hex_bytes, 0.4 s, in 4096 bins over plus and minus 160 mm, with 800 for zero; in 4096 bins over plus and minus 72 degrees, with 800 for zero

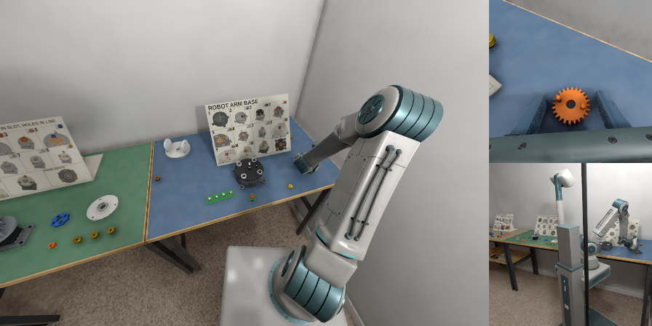R 330 626 577, 41 64 65, 85 0 -53, 68. Base. Head 2 48. Camera 643, 0 74 67, 100 0 0

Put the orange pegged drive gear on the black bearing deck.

800800800800800800A0F800800800800800
